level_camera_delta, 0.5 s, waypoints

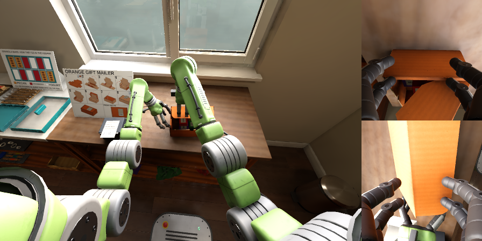R 11 506 494, 0 97 23, -1 23 -97, 61, tips 18 -38 146, 18 38 146, -18 39 147, -18 -39 147. L -82 628 516, 43 90 0, 0 0 100, 84, tips 18 50 146, 18 -50 147, -18 -51 147, -18 49 146. Base. Head 5 51. Camera 709, 0 78 63, 100 0 0

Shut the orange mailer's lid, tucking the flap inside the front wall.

R500544493505499500458t500513498i500483497m500483497r500517497 L501515498499499503501t500500500i500500500m500511502r500503501 B500500500 E499500
